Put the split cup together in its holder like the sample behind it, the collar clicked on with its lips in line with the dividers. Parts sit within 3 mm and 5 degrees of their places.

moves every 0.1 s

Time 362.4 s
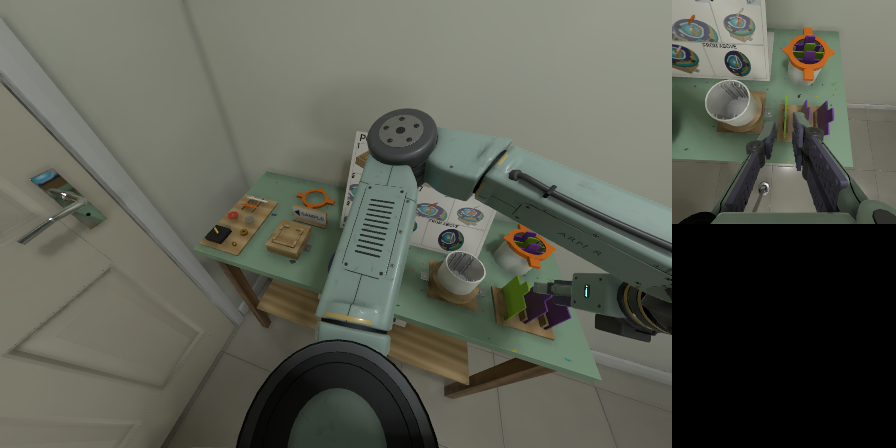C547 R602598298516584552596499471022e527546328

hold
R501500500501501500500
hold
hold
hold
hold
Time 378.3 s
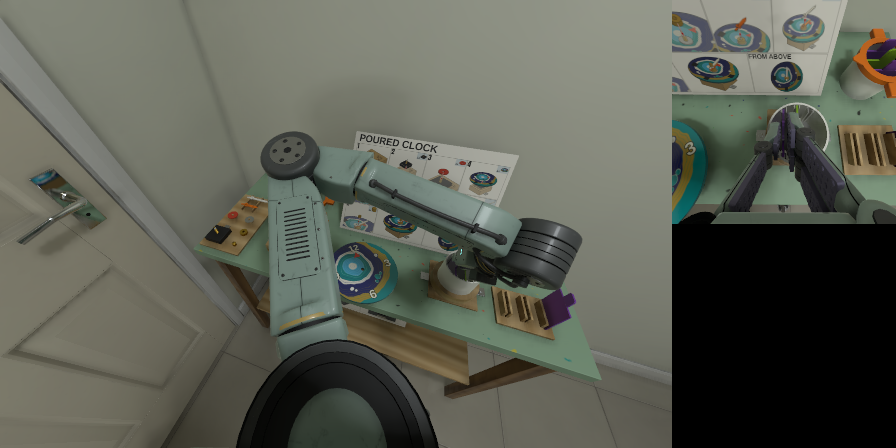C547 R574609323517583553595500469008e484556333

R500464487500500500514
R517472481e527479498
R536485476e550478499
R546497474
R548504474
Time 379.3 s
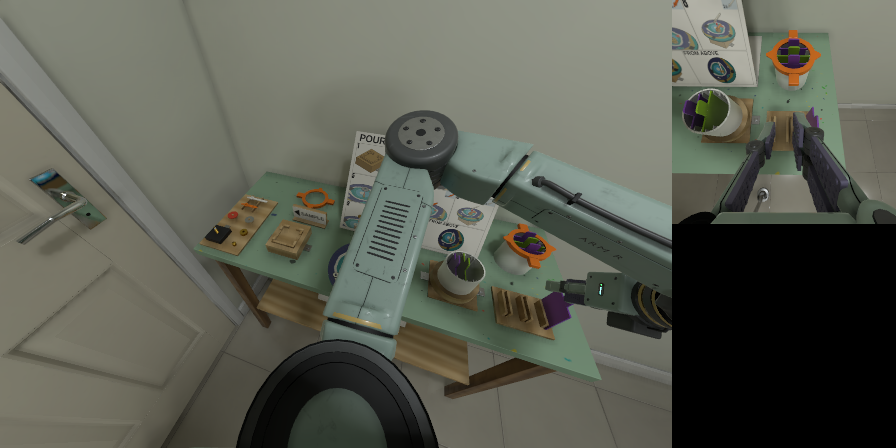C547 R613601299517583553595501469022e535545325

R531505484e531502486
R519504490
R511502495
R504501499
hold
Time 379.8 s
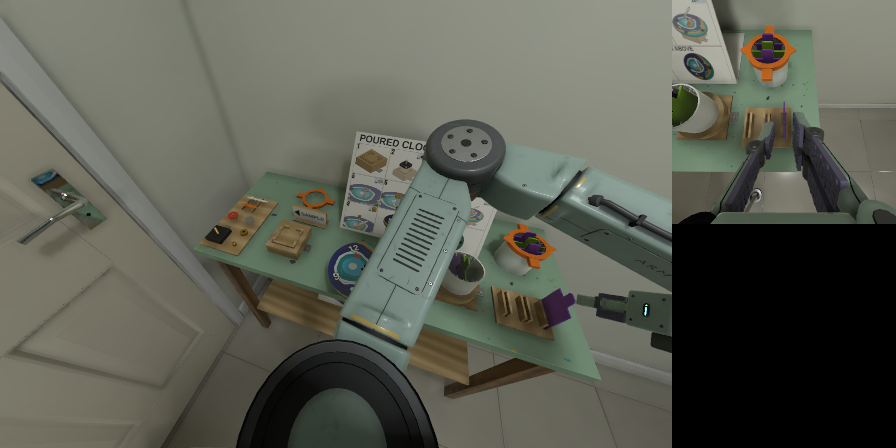C547 R623602294518583553595500469022e545546320

R500500500
hold
hold
R502507505
R503515510
R504519512
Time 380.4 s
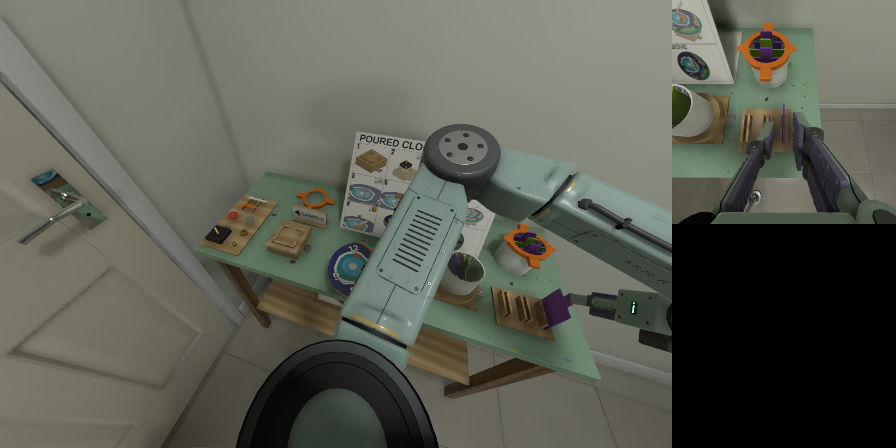C547 R624607296518583553595500468022e545548321

R504519512
R504516510
R502513508
R501506504
hold
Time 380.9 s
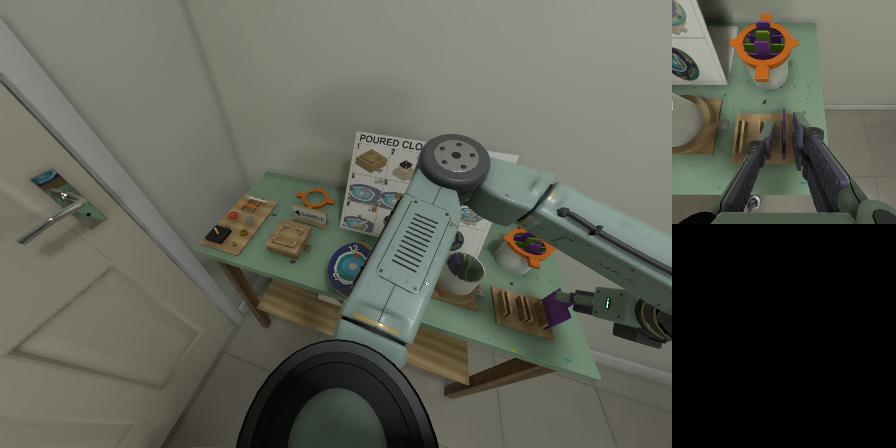C547 R626613301518583553595500468022e544553323

hold
R500500500500500500478
hold
hold
hold
hold
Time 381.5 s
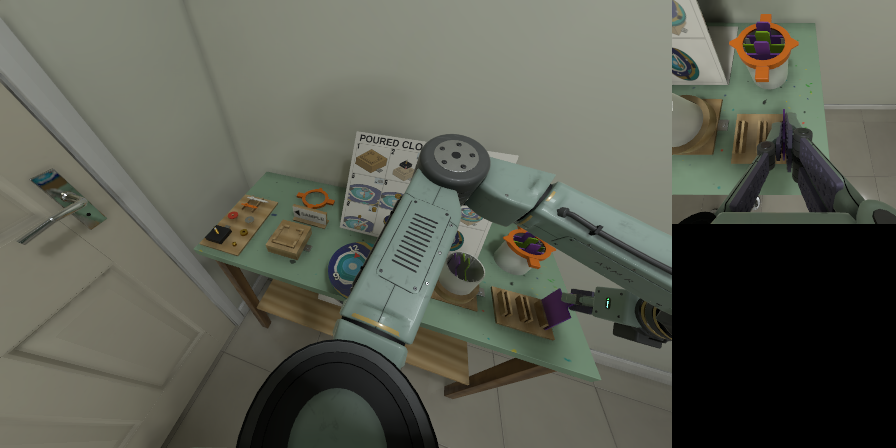C547 R626613301518583553595500468003e544553323

hold
hold
hold
hold
hold
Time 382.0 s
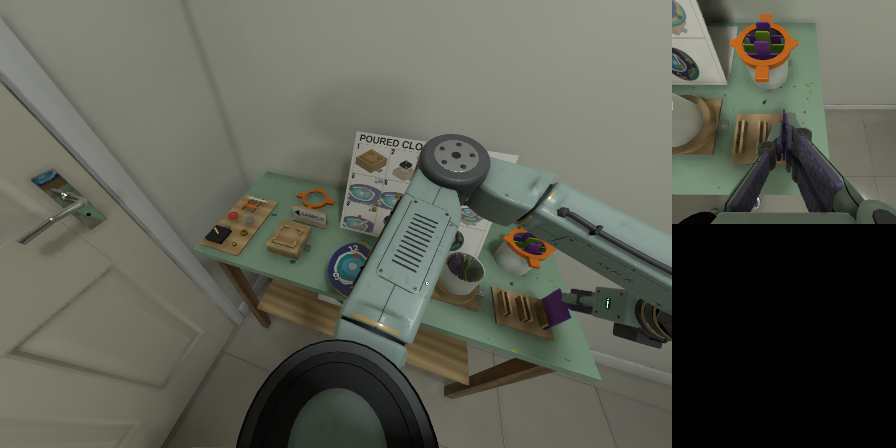C547 R626613301518583553595500468002e544553323

R500491500
R500481500e497488497
R500473499e496484496
R500466500e495484496
R498456502e492481496
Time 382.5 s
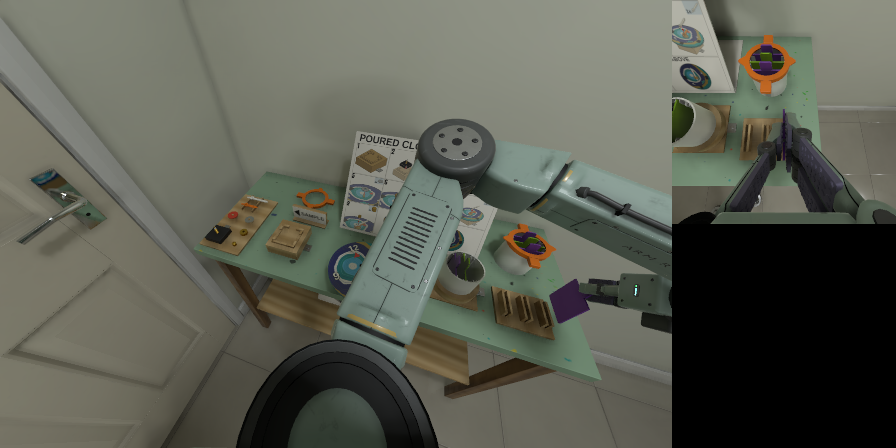C547 R626599300518583553595500468002e542547322

R492451504e487478497
R478460511500499500500e474482504
R464474519e460488511
R454486524e450495516
R451495525e447501516
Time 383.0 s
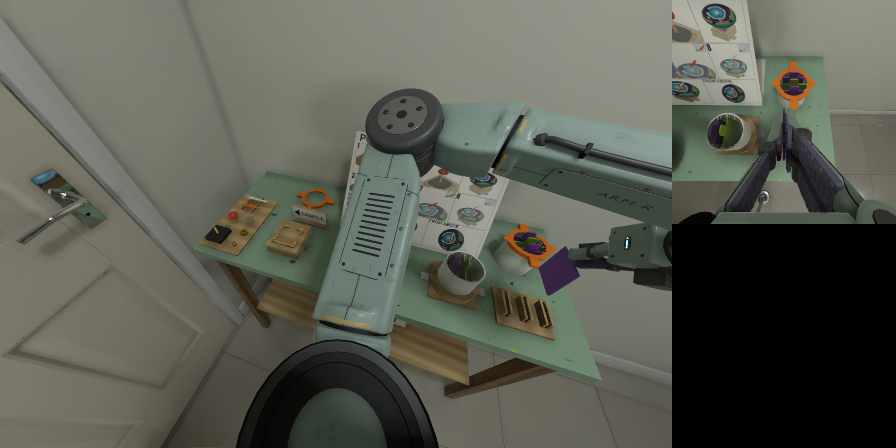C547 R609583309518583553595499469002e525539325

R450501525e445506515
R451502525e445509512
R457502522e451509508
R467502517e462508504
R479501511
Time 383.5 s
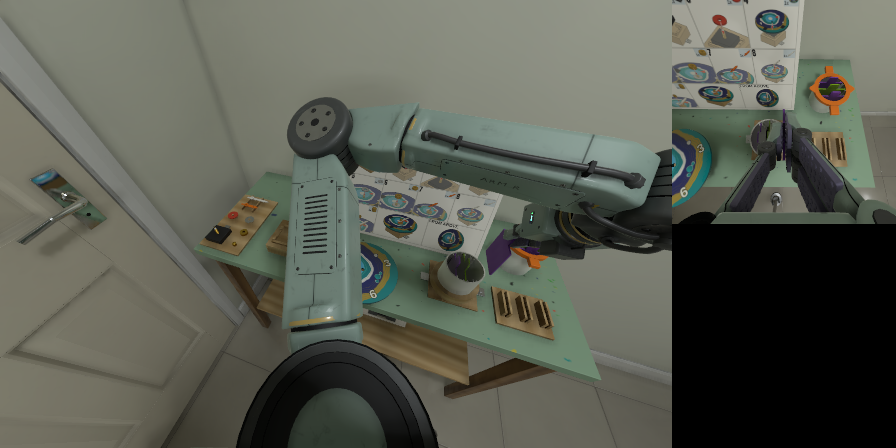C547 R586584320518583553595499469002e498543331

R489501506
R496501502
hold
hold
R500507500500501500500
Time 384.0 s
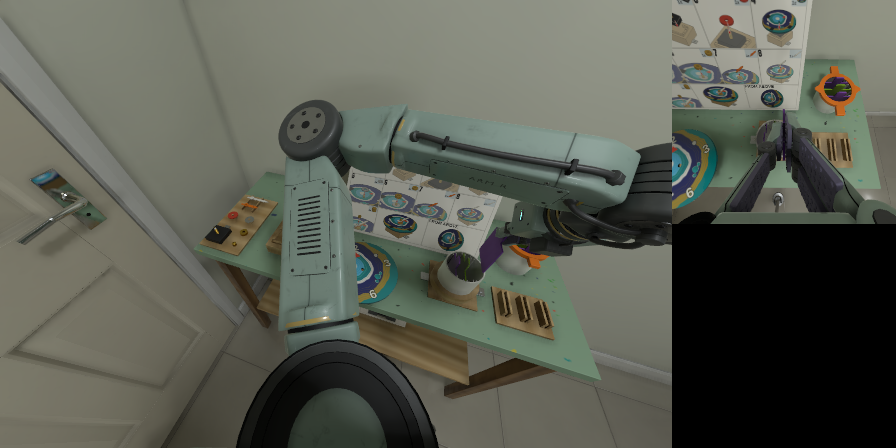C547 R585584321518583553595500469002e495544331

R500514500
R500518500500501500500
R500518500
R500515500
R500512500
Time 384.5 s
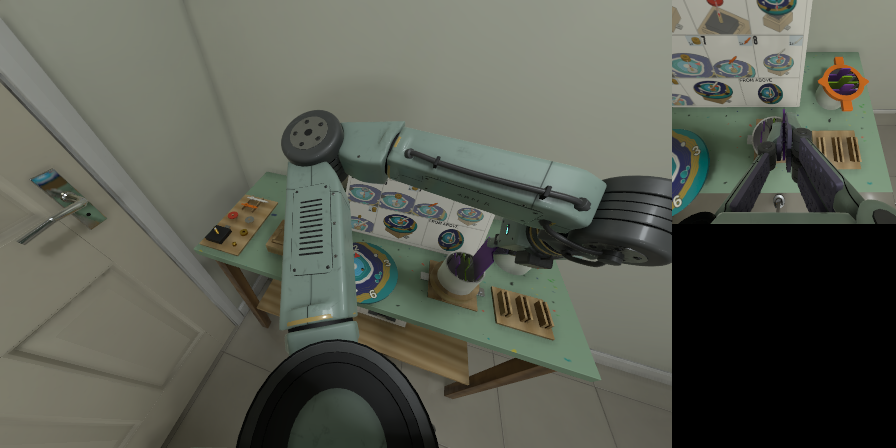C547 R585593321518583553595500468002e495548332

R500514500
R500517500
R500523499
R500527500e502508502
R500529500
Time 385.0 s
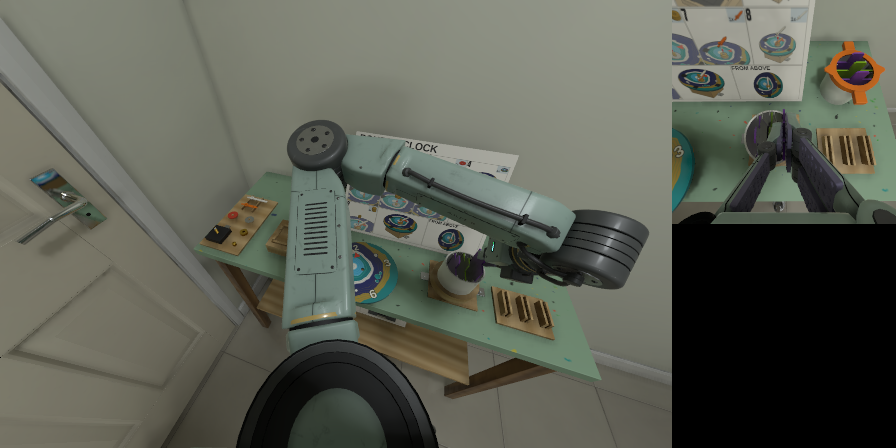C547 R585605321518583553595500468002e496552334

R500526500
R499520500
R499512499
R500506499
hold
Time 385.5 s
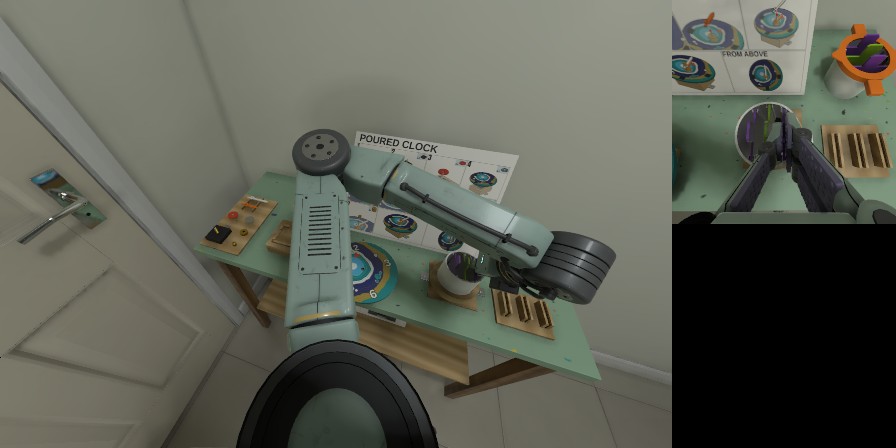C547 R585613321518583553595500468002e496556335

hold
hold
R500500500499500500510
R500500500499500500503
R500500501500500500500
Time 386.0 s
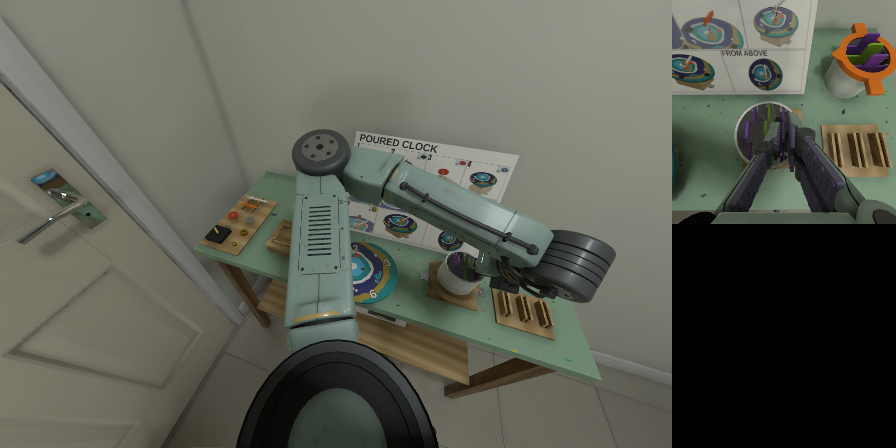C547 R585613321518583553595500468008e496556335

hold
R500500500
hold
hold
hold
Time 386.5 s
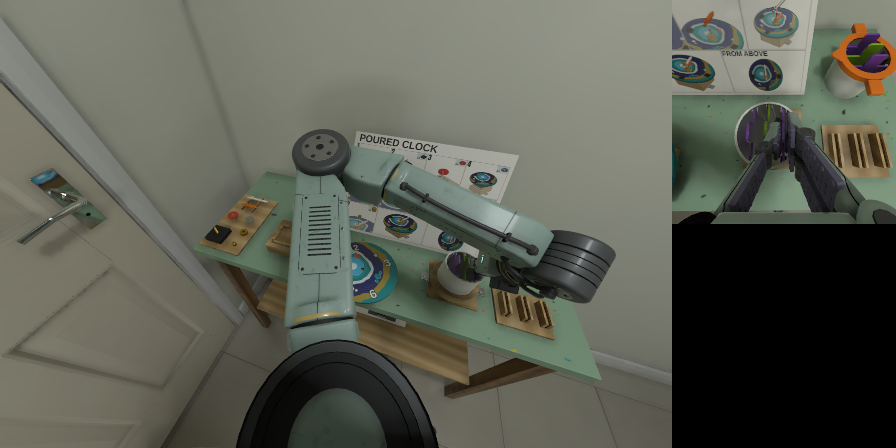C547 R585613321518583553595500468008e496556335

hold
R499491498
R498481495
R497469491
R492463492500499500500
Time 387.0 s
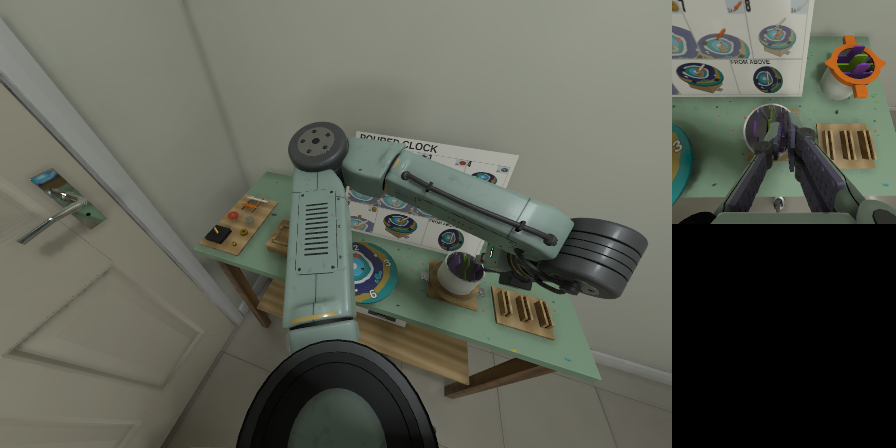C547 R583603318518583553595500467008e496553334

R477470503498496500500e474489494
R461482516495494500500e453501493
R454493525493492500500
R452500528493491500500e439508485
R453503528494492500500e440502478
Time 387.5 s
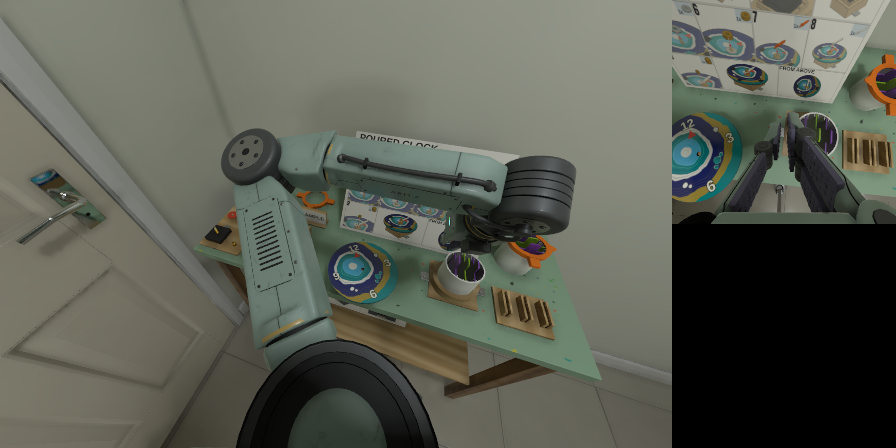C547 R561596328512588546598497480008e472553329

R452503528494492500500e444508476
R451504529494491500500e450517477
R453504529494491500500e457520478
R452503529494492500500e461519476
R452503528493492500500e466517476
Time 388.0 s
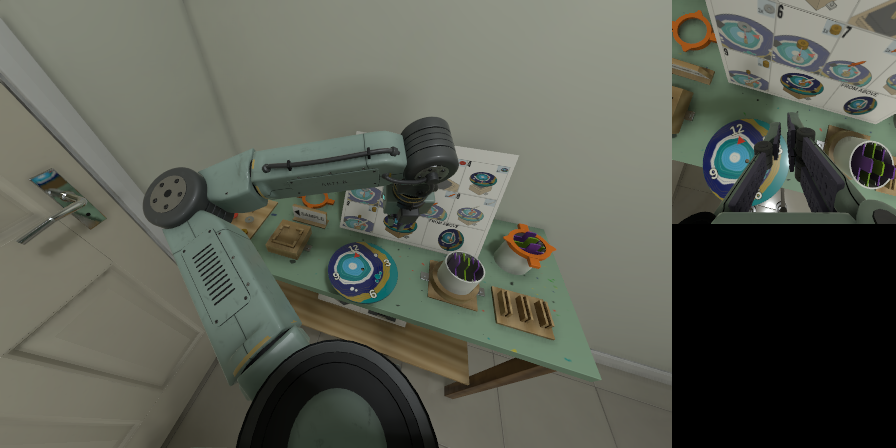C547 R535598344507593537600494496008e445562316

R453503528494492500500e472514477
R452503529494491500500e476512478
R452503529494491500500e480510480
R454503528494492500500e484497480
R453503529494492500500e486487479
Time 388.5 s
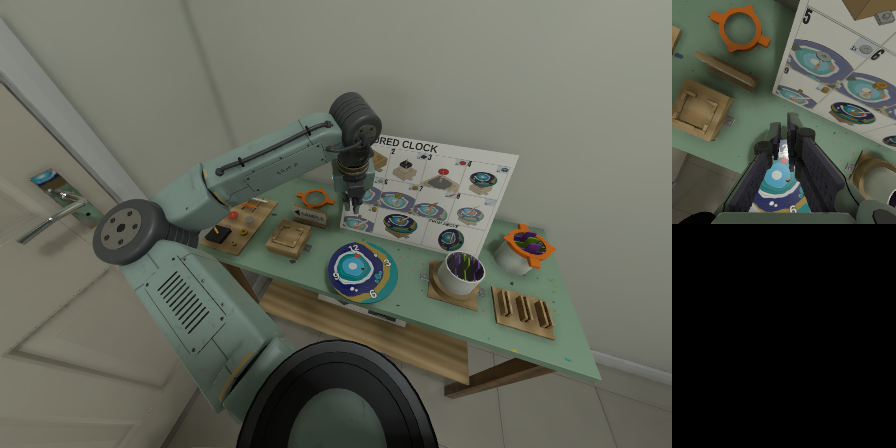C547 R508600360503597525599494512008e432567303

R453503530494491500500e490492485
R456503532494491500500e497500496
R459504536493491500540e503500504
R466504541494491500540
R473504546494491501540
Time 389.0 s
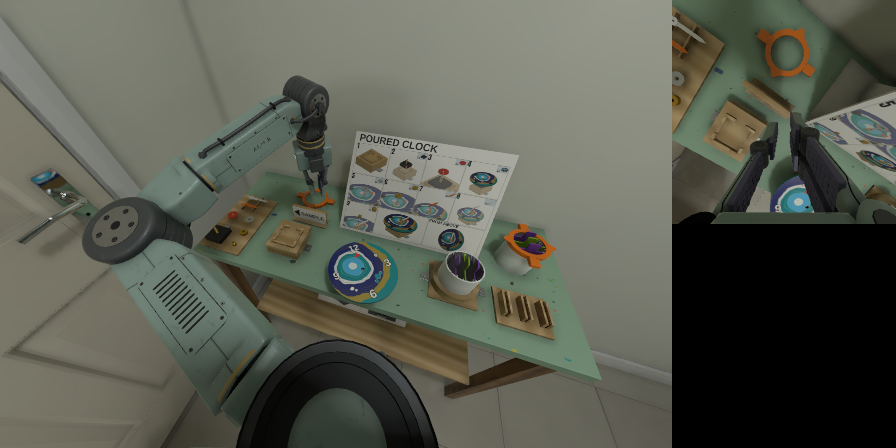C547 R486601380501599512595495530019e431565302

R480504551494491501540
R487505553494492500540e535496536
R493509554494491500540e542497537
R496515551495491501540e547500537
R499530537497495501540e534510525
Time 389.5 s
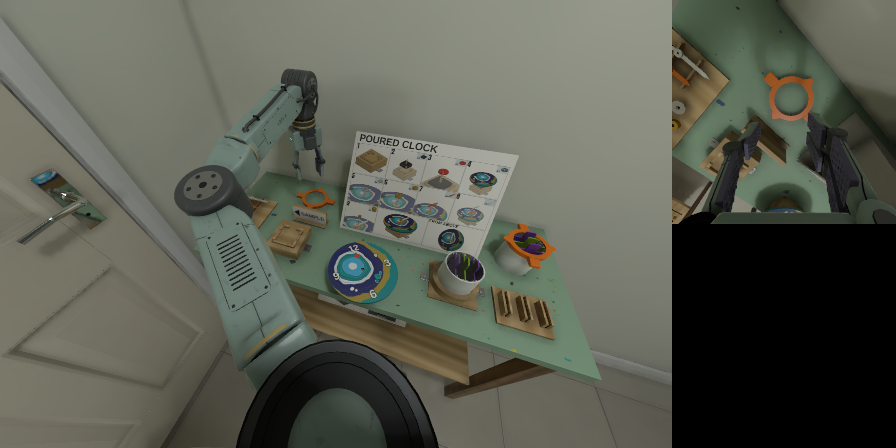C547 R479607407501600499589500545063e451565321

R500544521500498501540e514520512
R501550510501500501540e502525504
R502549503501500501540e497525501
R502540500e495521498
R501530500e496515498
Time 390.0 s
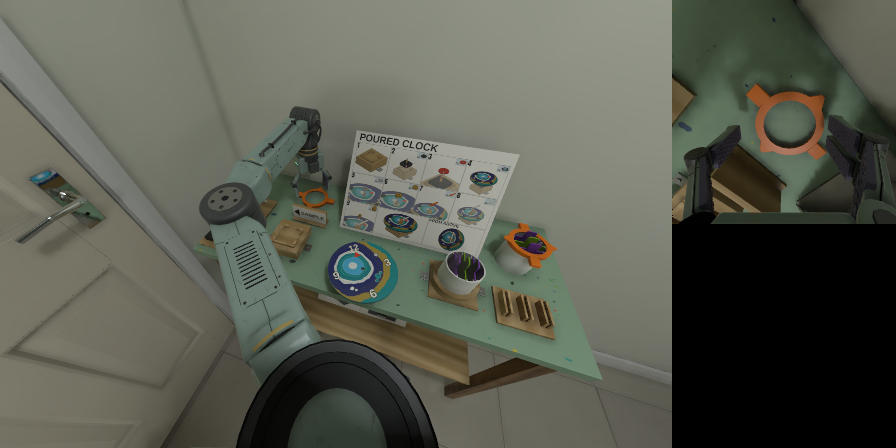C547 R479631410500600499589500546107e454576324

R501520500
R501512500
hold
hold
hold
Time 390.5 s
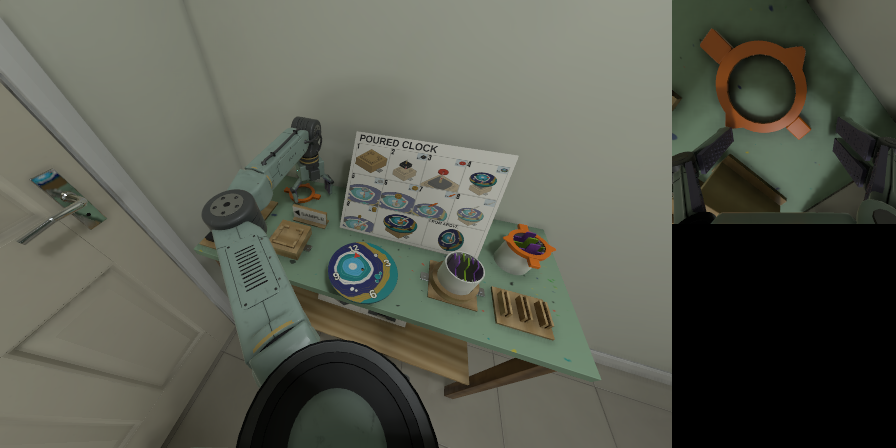C547 R480636410500600500589500546116e454580324

hold
hold
R495500504
R488499508
R483499512500501500500
R480499514
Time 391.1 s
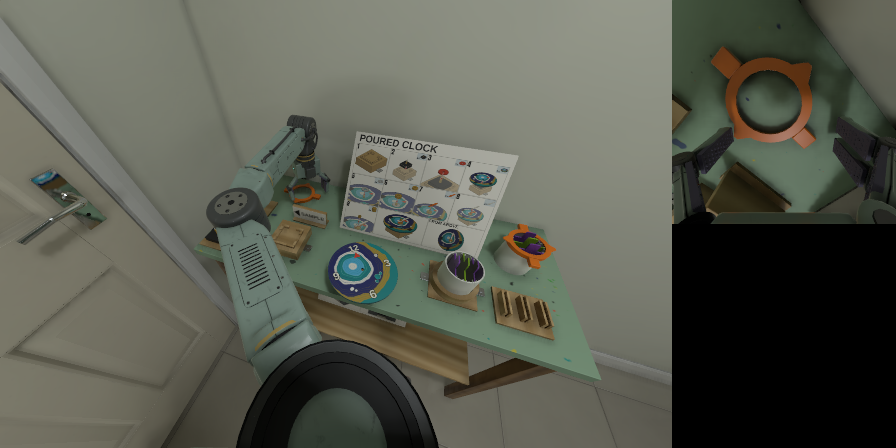C547 R475636414500600499589500545116e456579326

R483501512
R486504509
R493507505501501500500
R497508502
R499505500
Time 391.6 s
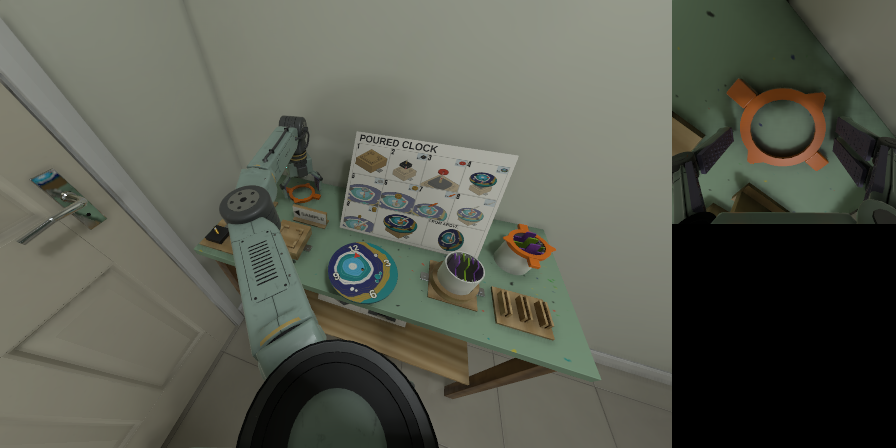C547 R469638418500600500590500544116e460580328

R500502500
hold
R500500500500500500460
R500500500500500500460
R500500500500500500460
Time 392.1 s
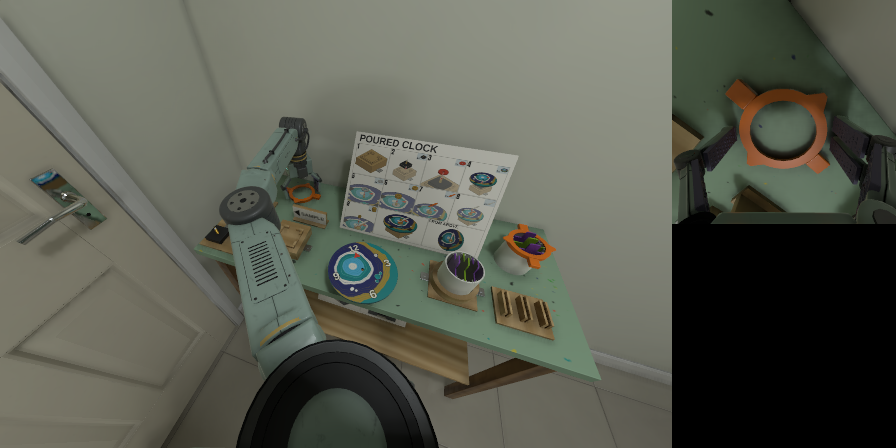C547 R469639418500600500590500544107e460581328

R500500500500500500460
R500500500500500500460
R500500500500499500490
R500500500500499500490
R500500500500500500490
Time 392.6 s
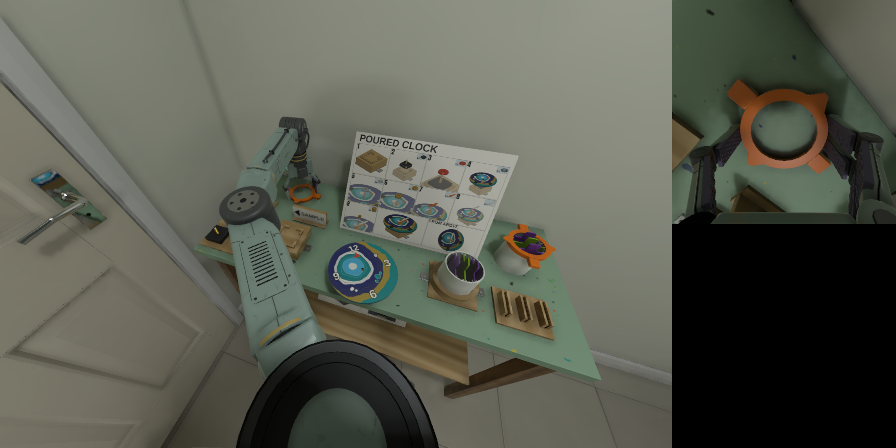C547 R469639418500600500589500545098e460580328

hold
hold
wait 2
R500492500
R500481500
R499466497e497481497
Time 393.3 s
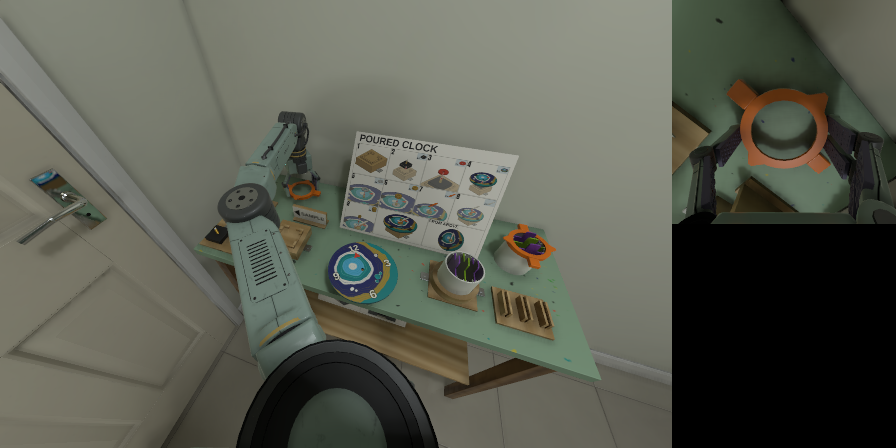C547 R469633418500600500590500545098e460579328

R498455493e494475496
R497449489e492474495
R499449486e491475493
R503453477e482479487
R508462467e474483481
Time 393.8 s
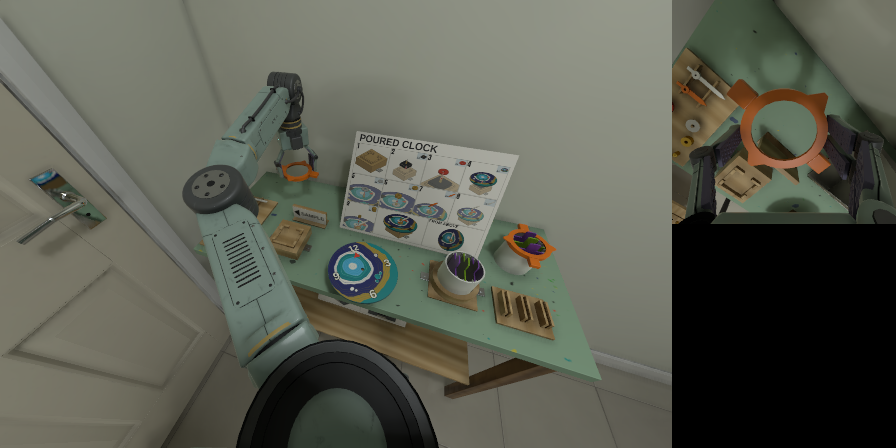C547 R469607409500600501590500545098e453566323

R514476458e468490475
R519487452e467490471
R523495450e471488471
R526499450e477491475
R530501454e484497482
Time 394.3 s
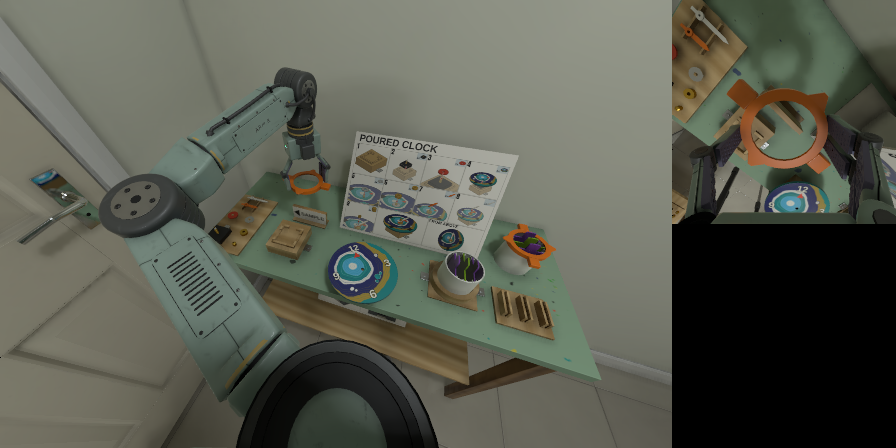C547 R481601383499600501590500545098e437559308

R534501458e490499488
R540501461e496499495
R543502464e502496501
R547503469e507496507
R548503473e512496512
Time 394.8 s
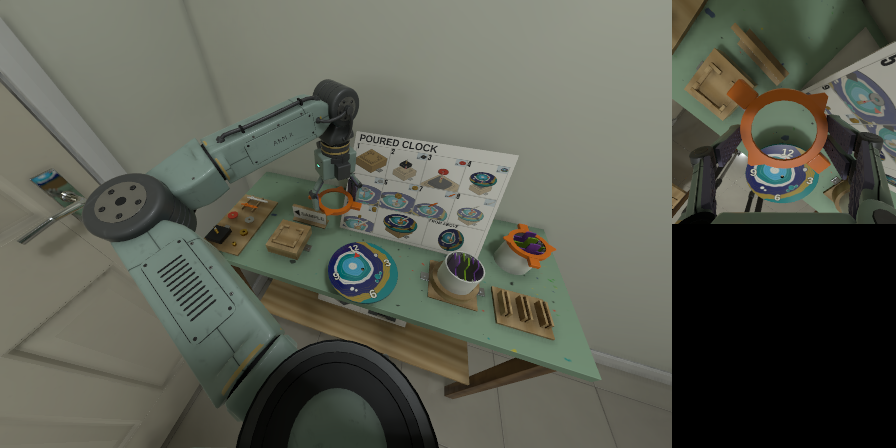C547 R503602364499600501590500545098e435558305

R550503473e515497515
R550503474e518496517
R549503475e520495518
R548503475e524494519
R548503475e527494520
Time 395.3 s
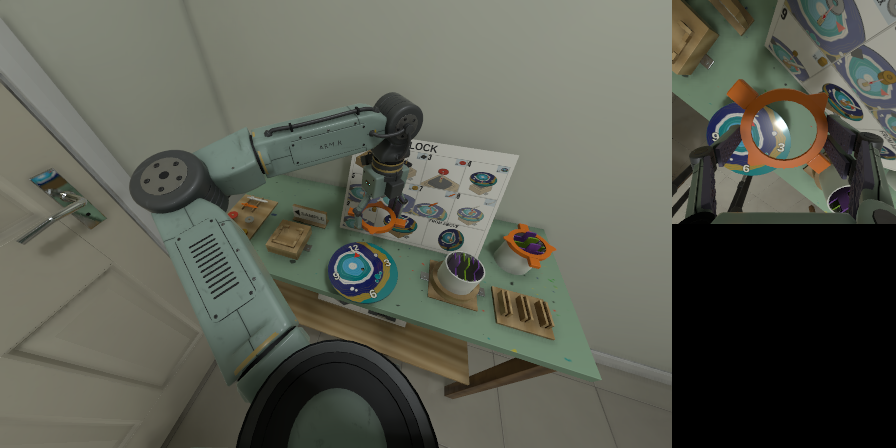C547 R530604349500600500589500545098e446554314

R549503474e530493520
R548503474e533497521
R548503475e536502522
R549503475e540500521
R549503474e542496518
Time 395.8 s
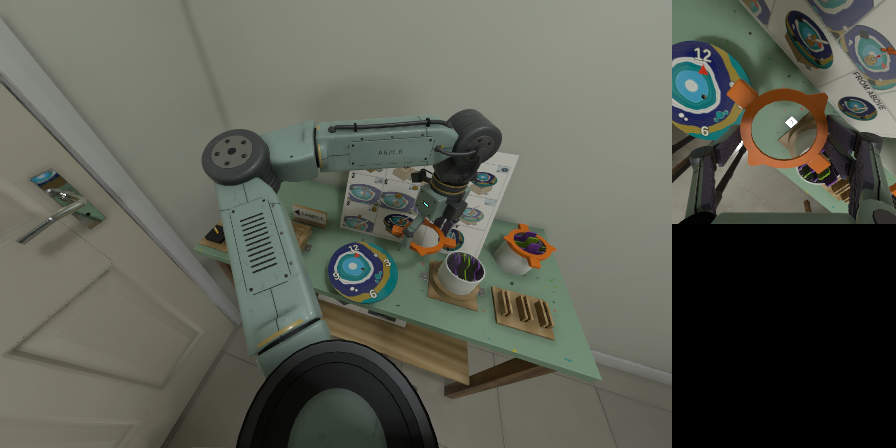C547 R557605335500600500590500545098e465552326

R547502475e544495515
R546502476e544495512
R540502479e539496509
R530502484e530497505
R519501490
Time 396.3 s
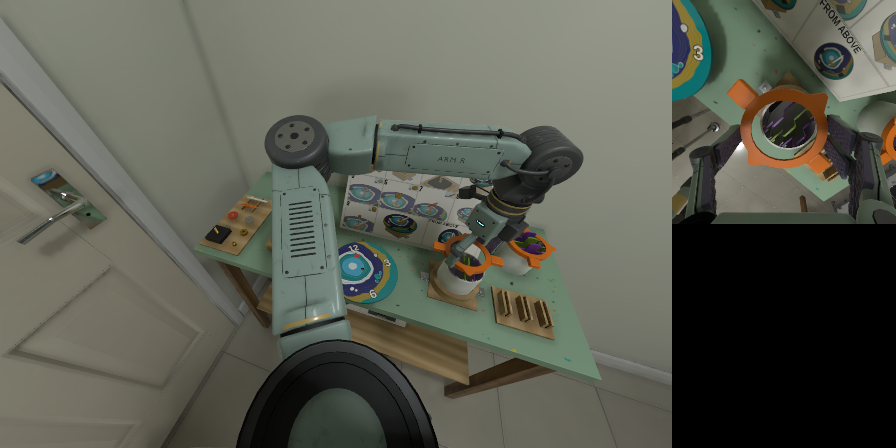C547 R578607324500600500590500545098e487549332

R510500495
R504500498
hold
R500500500
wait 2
R500506499
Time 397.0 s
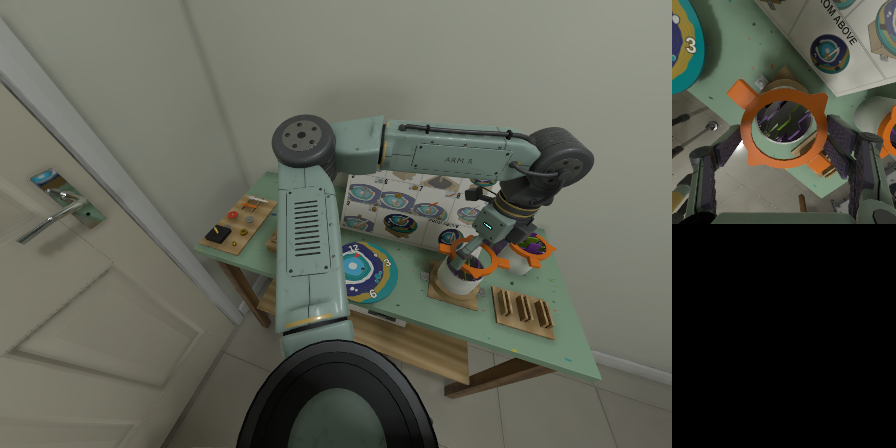C547 R580606323500600500590500545098e490549332

R500512499
R500517499500501500500
R500518499
R500514500e500503501
R500511500
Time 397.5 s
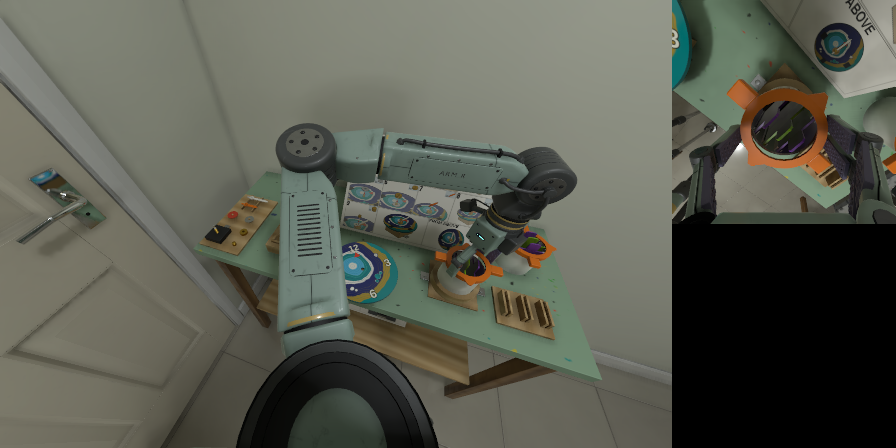C547 R580615323500600500590500544098e490553334

R500508500
R500507500
R499505500
hold
hold
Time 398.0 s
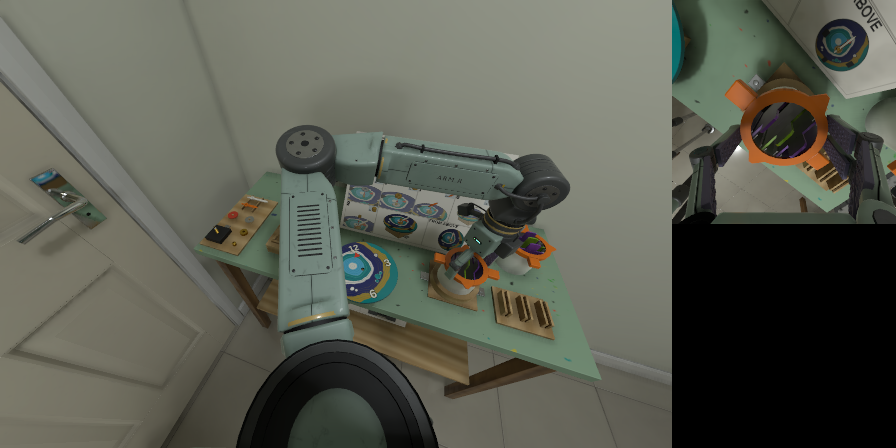C547 R580617323501600501590499544098e490554334

R500500500500500500500
hold
hold
hold
R500501500500500500510
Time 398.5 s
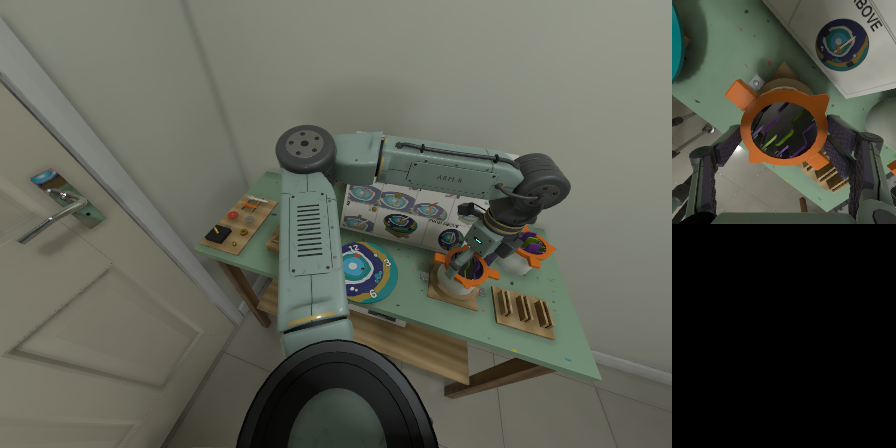C547 R580616323501600501590499544098e490554334

R500501500500500500508
hold
hold
R500499501
R500497501
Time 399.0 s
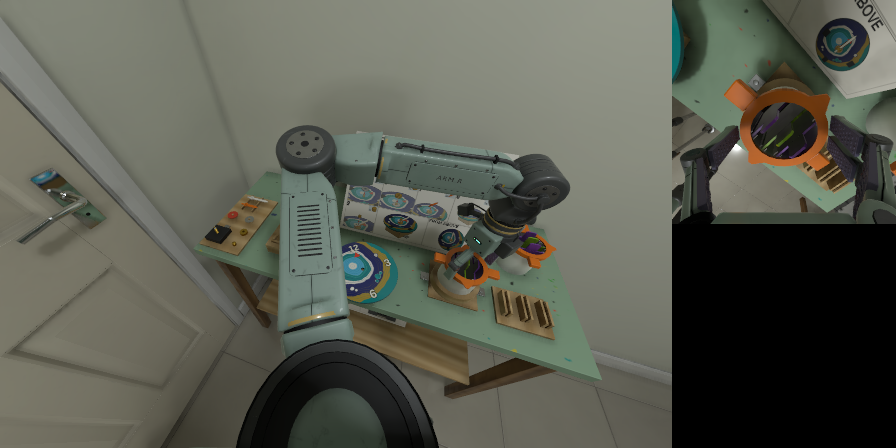C547 R580617323501600501590499544106e490554334

R500494501499500501500
R499493501
R500493501
R500495501
R500498500
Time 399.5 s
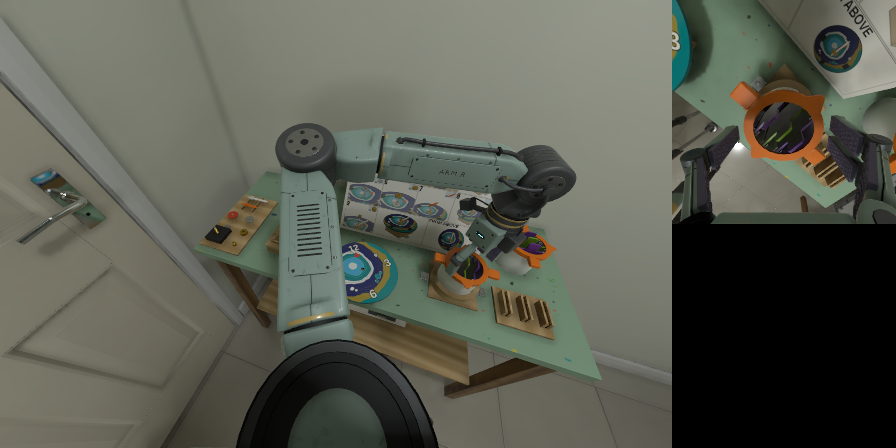C547 R580613324500600500590500544106e490553334

hold
R500500500500500500474
R500500500
hold
hold
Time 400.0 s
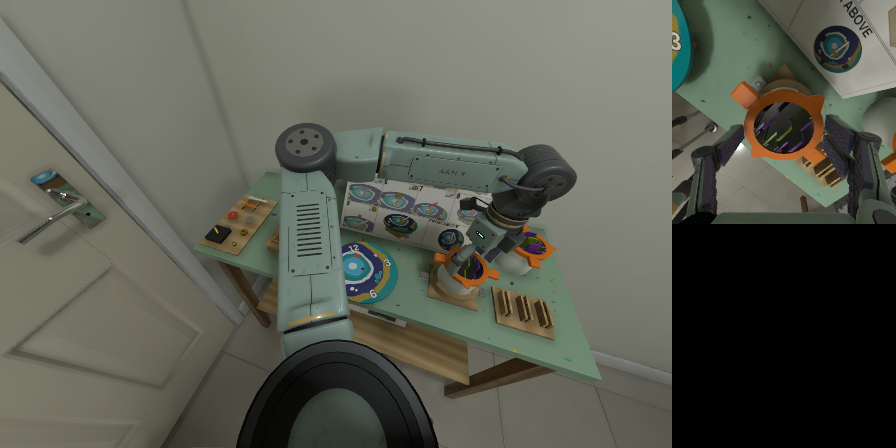C547 R580613324500600500590500544092e490553334

hold
hold
R500501500
R500503500
R500507500
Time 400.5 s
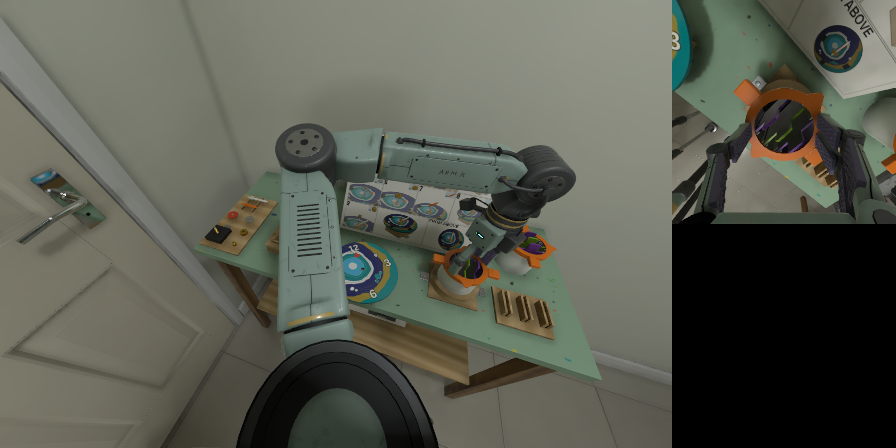C547 R580614324500600500590500544080e490553334

R500509500
R500512500
R500515500
R500518500e501504501
R500518500
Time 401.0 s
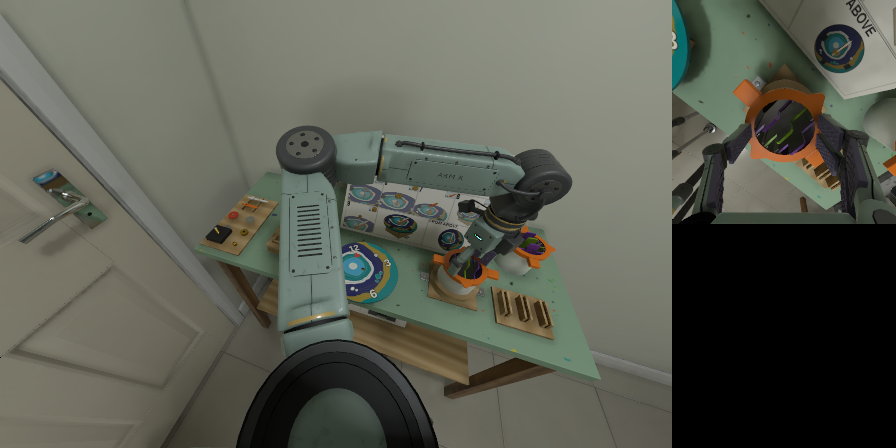C547 R580615324501600500590499544083e491554334

hold
hold
R500511500
R501505500
R501502500
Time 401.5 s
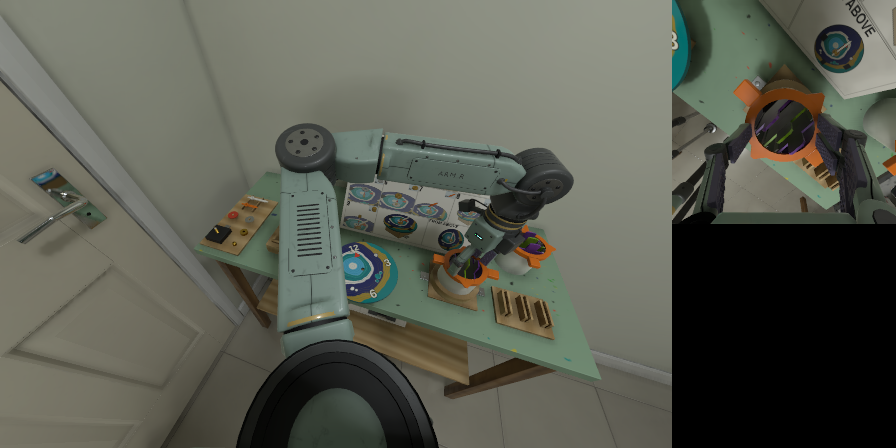C547 R580614324500600500590500544081e490553334

R500500500500500500526
R500500500
hold
hold
hold
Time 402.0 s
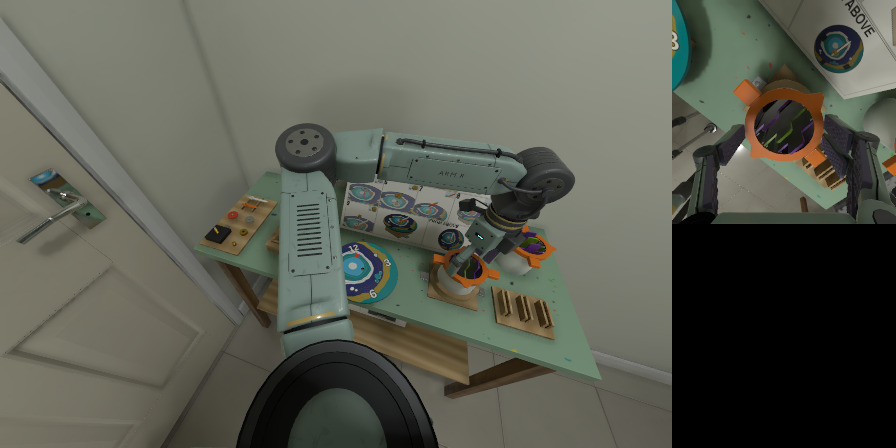C547 R580614324500600500590500544099e490553334

hold
hold
R500505500
R500509500
R500509500
